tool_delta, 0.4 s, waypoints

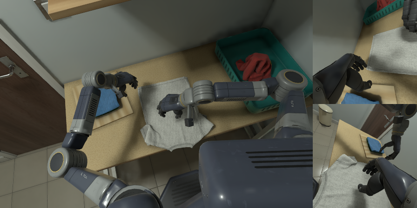R -6 765 339, 0 100 0, -97 0 25, 42, tips 15 19 124, 21 76 125, 4 77 125, -13 77 121, -28 79 110. L -197 773 482, 0 100 0, -65 0 -76, 45, tips 15 -17 124, 21 -77 125, 4 -77 125, -12 -78 122, -27 -79 109. Base. Camera 1687, -8 88 46, 100 9 0

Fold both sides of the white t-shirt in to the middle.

R590594562503500475501t500499500i500501500m501500500r500500500l500501500 L488433555501500520499t500499500i499501500m499502500r500501500l500502500
